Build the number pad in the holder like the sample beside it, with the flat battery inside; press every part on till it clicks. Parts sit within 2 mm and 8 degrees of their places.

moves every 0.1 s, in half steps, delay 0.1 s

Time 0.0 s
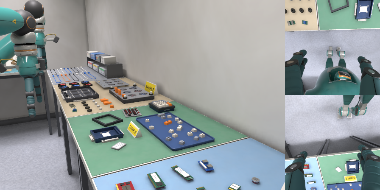C515 R420550427501600501468500595126t500425646i512574647m488574647e388494359 L396536508499600500533500405126t500575645i512426647m488426647e365494573

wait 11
R504498498502500499500
R511496495504502498500
R517494489506502499500e498512487
R524492486508502498500e496516484
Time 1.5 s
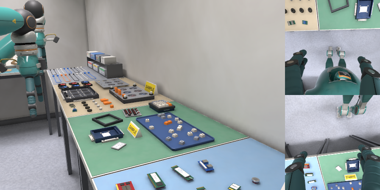C515 R422549426502600503469497595126t500425646i512574647m488574647e388496358 L396536508499600500533500405126t500575645i512426647m488426647e365494573

R529492483510504497500e498522479
R534494478513504498500e501530475
R539494476514502497500e502536472
R546496475517502498500e506542472
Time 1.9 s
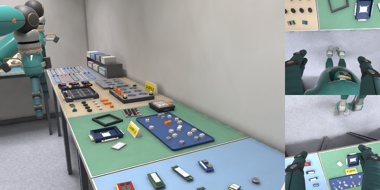C515 R430548422503599513471489595126t500425646i512574647m488574647e388502352 L396536508499600500533500405126t500575645i512426647m488426647e365494573

R547500474517502498500e512546474
R550508475515500499500e516550479
R552514478515498499500e521554483
R555520484516496501500e528558488
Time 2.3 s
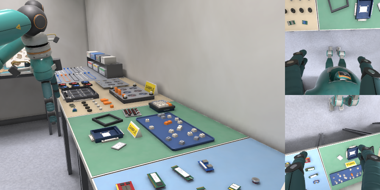C515 R441549417503597526471477593126t500425646i512574647m488574647e392514347 L396536508499600500533500405126t500575645i512426647m488426647e365494573

R555526493516492501500e536558495
R554534500513490503500e542558504
R553536512510488502500e550554515
R552540523508484503500e552546523
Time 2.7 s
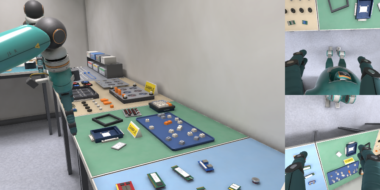C515 R453556417499593536465466587126t500425646i512574647m488574647e402526348 L396536508499600500533500405126t500575645i512426647m488426647e365494573

R548540534505482502500e554540531
R545540545503480501500e560532544
R542538553498476501500e559526551
R538534557495476498500e559516555
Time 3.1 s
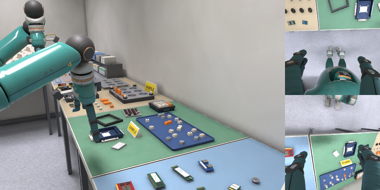C515 R463565426492593537452464580126t500425646i512574647m488574647e415534358 L396535508499600500533500405126t500575645i512426647m488426647e365493573

R533530562491476496500e555504560
R529526562488474495500e550498564
R526514561487474493500e544490565
R524510557487476491500e539480565
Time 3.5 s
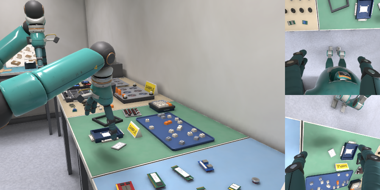C515 R469570440488596527436472571126t500425646i512574647m488574647e426534372 L396535508499600500533500405126t500575645i512426647m488426647e365493573

R522506552484478490500e531478563
R519500546484478490500e527474563 Le499498498
R516494541484480490500e520470557 Le497498499
R515494535484484490500e515472553
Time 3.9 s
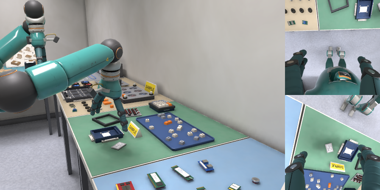C515 R473571450492599513423485562126t500425646i512574647m488574647e432528386 L396536508499600500533500405126t500575645i512426647m488426647e365493573

R514488529486486489500e509470545
R512488523487488491500e505474538
R509490518489490492500e504480530
R508490512492494493500
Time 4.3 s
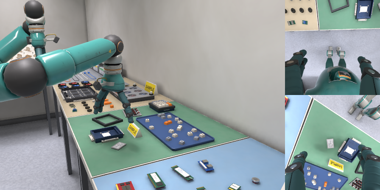C515 R476568455498600503417497555126t500425646i512574647m488574647e433522395 L396535508500600500533500405126t500575645i512426647m488426647e364493573

R505496506494496496500
R503496505
hold
R500500500
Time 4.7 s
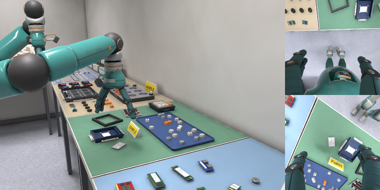C515 R477567456499600500416500554126t500425646i512574647m488574647e434522397 L396536508499600500533500405126t500575645i512426647m488426647e364494573

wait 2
R500510500t500507500i500494500m500494500
R503520501t500512500i500488500m500488500
R504530503499500498500t500511500i500489500m500489500
R504536503t500509499i500490499m500490499
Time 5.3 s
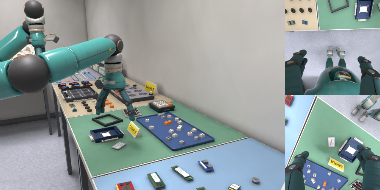C515 R478570456500600500416500554114t500434646i512565647m488565647e434523397 L396536508499600500533500405126t500575645i512426647m488426647e364494573

R506544504t500507500i500489500m500489500
R506552504t500506500i500489500m500489500e503514501
R506554504t500506500i500488500m500488500e504518498
R506550504t500506500i500489498m500489498e503520501
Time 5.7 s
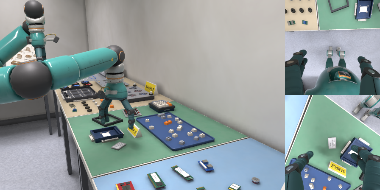C515 R479580457500600500416500554092t500443646i512552647m488552647e435527397 L396536508499600500533500405126t500575645i512426647m488426647e364493573

R506544504t500507500i500489493m500489493
R504538503t500508499i500488488m500488488
R503530501502500499500t500509498i500495493m500495493
R503520501t500509494i500497494m500497494
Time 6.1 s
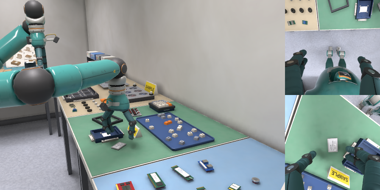C515 R480590458500600500416500554068t500451645i512536638m488536638e436531397 L396536508499600500533500405126t500575645i512426647m488426647e364493573

R503510501t500509491
Rt500505494
Rt500504494
Rt500504499i500498499m500498499
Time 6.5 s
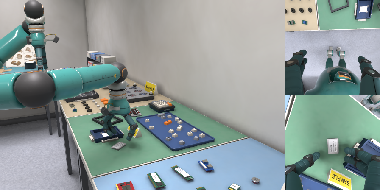C515 R480592458501600500416500554056t500462637i512535634m488535634e436532398 L396536508499600500533500405126t500575645i512426647m488426647e364493573

R499502498t500499500i500496496m500496496
R493520495t500502496i500495496m500495496
R487538493500502500500t500504493i500496497m500496497
R491538496i500497499m500497499
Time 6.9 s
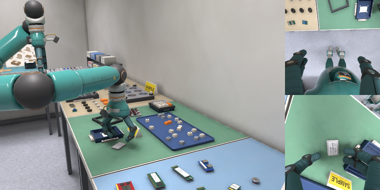C515 R479596457501600500416500554048t500466632i512530631m488530631e435534396 L396536508499600500533500405126t500575645i512426647m488426647e364493573

R497528499t500503497
R500524500t500503499
R500524500t500500502i500499500m500499500
R500516500t500510497i500492497m500492497
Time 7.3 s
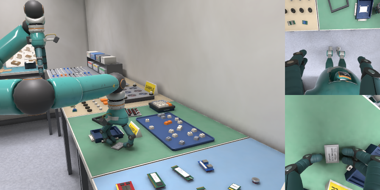C515 R479602457501600500416500555043t500469629i512529630m488529630e436537396 L396536508499600500533500405126t500575645i512426647m488426647e364493573

Rt500501500i500500501m500500501
Ri500502501m500502501
hold
Ri500504501m500504501
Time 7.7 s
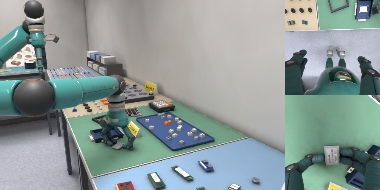C515 R479602457501600500416500555039t500471629i512527630m488527630e436537396 L396536508499600500533500405126t500575645i512426647m488426647e364493573

R500498500t500498501i500504501
R500496500m500503501
R500496500i500502501m500502501
R500496500t500501500i500500501m500500501
Rt500501500i500499500m500499500
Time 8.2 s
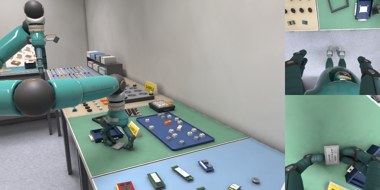C515 R479601457501600500416500555043t500470630i512530631m488530631e436537396 L396536508499600500533500405126t500575645i512426647m488426647e364493573

hold
Rt500505500i500495500m500495500
Ri500495500m500495500
Ri500495500m500495500
Rt500503500i500495500m500495500
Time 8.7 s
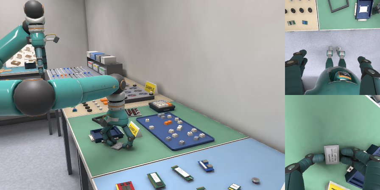C515 R479601457501600500416500555034t500474630i512526631m488525631e436537396 L396536508499600500533500405126t500575645i512426647m488426647e364493573

Ri500495500m500495500
Rt500502500i500495500m500495500
Rt500499499i500499499m500499499
Rt500501498i500499498m500498498
Rt500502498i500498498
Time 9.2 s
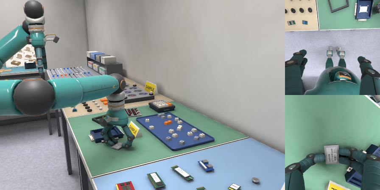C515 R479601457501600500416500555028t500476629i512521630m488521630e436536396 L396536508499600500533500405126t500575645i512426647m488426647e364493573

Rt500504499i500497500m500497500
Rm500497500
hold
R500498500
R500482500500496500500i500498499
R499460503500486500500t500504499i500497499m500496499
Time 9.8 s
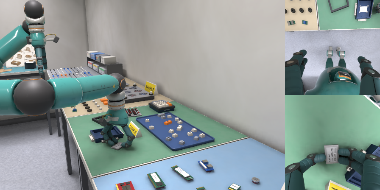C515 R479600457501600500416500554027t500476629i512520631m488520631e435536395 L396536508499600500533500405126t500575645i512426647m488426647e364493573

R491444518500466500500e502472513
R480440537500446500500t500505498i500496499e502470521
R467458559500432500500t500506497i500495498m500495498e505480538
R460478576500428500500 Le503502501
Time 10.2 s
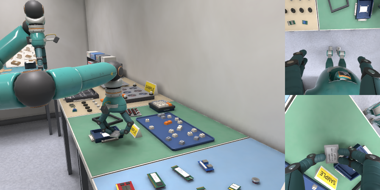C515 R474588464501600501402501519027t500476630i512520631m488520631e436530400 L396535508500600500533500405126t500575645i512426647m488426647e364492573

R454502583500428500500
R458514577500430500500e508508556
R471522555500444500500
R484536526500460500500
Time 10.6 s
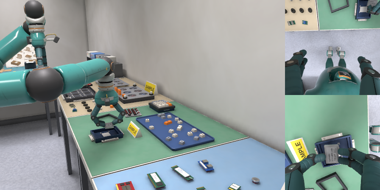C515 R466590480501600500405501470026t500476630i512520631m488520631e437532411 L396535508499600500533500405126t500575645i512426647m488426647e365494573

R496526509501478502500
R499510503
hold
hold
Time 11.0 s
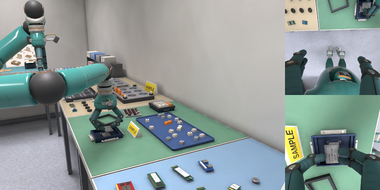C515 R465594481500600500408500460026t500476630i512520631m488520631e438534412 L396536508499600500533500405126t500575645i512426647m488426647e365494573

R494502496502502499500
R490506494
R494508496500502500500
R497510499
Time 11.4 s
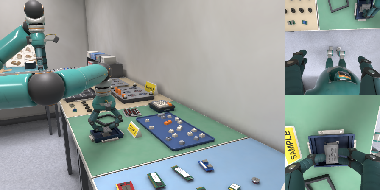C515 R464595481500600501408501461026t500476630i512520631m488520631e438535410 L396536508499600500533500405126t500575645i512426647m488426647e365494573

R500516500
R500520500
R500516500
R500510500
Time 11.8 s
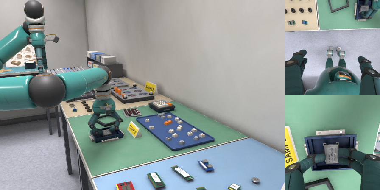C515 R464599481500600501408500462026t500476630i512520631m488520631e438537410 L396536508499600500533500405126t500575645i512426647m488426647e365494573

hold
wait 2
R500508500
R500518500
R500524500
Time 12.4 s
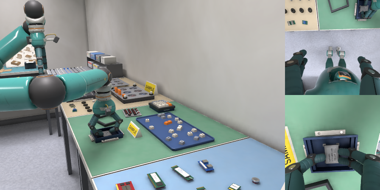C515 R464599481500600501408501462026t500476629i512520630m488520630e438537410 L396535508500600500533500405126t500575645i512426647m488426647e365494573

R500530500
hold
hold
R499514498t500505499i500496500m500496500
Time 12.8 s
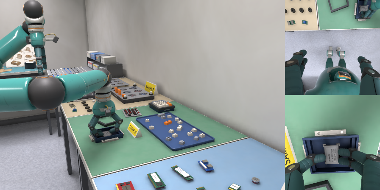C515 R464600481501600502408501462027t500476628i512520629m488520629e438538410 L396536508500600500533500405126t500575645i512426647m488426647e365494573

R499504498t500502500i500498500m500498500
R500496500t500499500i500501500m500501500
R500488500t500498500i500502500m500502500
R500466500t500496500i500504500m500504500e499474503
